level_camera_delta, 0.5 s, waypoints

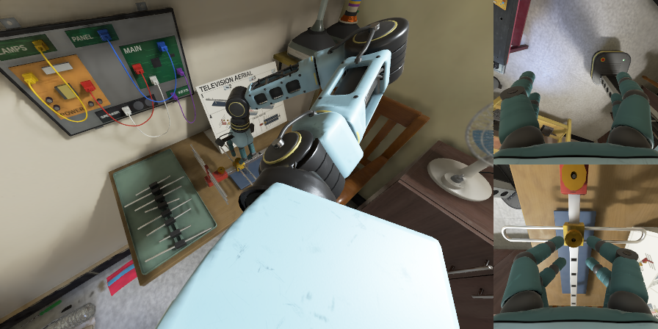R -20 495 433, 0 100 -1, -60 1 80, 31, tips 19 -24 131, 19 23 131, -19 24 131, -19 -23 131. L -409 305 -374, 0 100 0, 41 0 91, 112, tips 19 66 131, 19 -66 131, -19 -66 131, -19 66 131. Base. Head -66 52. Camera 1417, 0 79 62, 100 0 0

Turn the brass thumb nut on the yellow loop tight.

R494506505500429500501t500499500i500501500m500501500r500499500 L500500500500500500500 B500500500
